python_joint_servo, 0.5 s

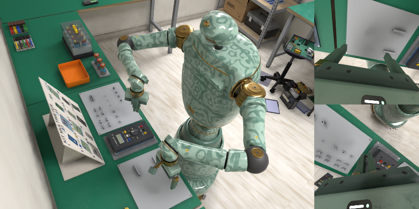R joints 85 34 -84 115 116 -115 -107, 423 -117 905, 0 -1 -100, -71 70 0, 7. L joints 100 53 -97 102 120 -101 78, 497 278 927, 0 0 -100, -4 -100 0, 110. Torso joints 290. Base. Camera 880 688 1953, -40 -55 -73, -85 52 8
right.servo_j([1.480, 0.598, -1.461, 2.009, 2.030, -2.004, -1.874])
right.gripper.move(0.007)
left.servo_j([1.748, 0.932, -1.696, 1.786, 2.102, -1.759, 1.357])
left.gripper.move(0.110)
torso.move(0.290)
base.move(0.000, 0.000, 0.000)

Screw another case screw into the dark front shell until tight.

right.servo_j([1.407, 0.284, -1.396, 1.825, 2.018, -2.137, -2.600])
right.gripper.move(0.000)
